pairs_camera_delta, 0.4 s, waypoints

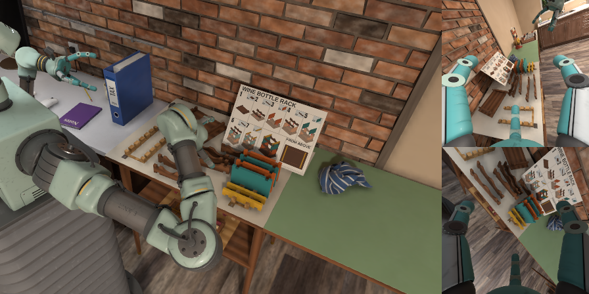R -69 -14 979, 14 17 98, 99 -4 -13, 142, tips 0 -82 147, 71 41 147, -71 41 147. L -493 -264 1194, 96 27 -5, -19 51 -84, 137, tips 0 77 147, 66 -38 147, -66 -38 147. Base. Camera 1020, 6 -76 -64

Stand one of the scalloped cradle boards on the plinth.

R: position x=-1 y=-1 z=-1 rotation rx=+0.0 ry=+0.1 rz=-0.1 | L: position x=+1 y=+18 z=+70 rotation rx=+4.6 ry=-25.2 rz=+10.9 grip=-31 thumb thumb_x=+0 thumb_y=-12 thumb_z=+0 index index_x=-16 index_y=+9 index_z=+0 middle middle_x=+16 middle_y=+9 middle_z=+0
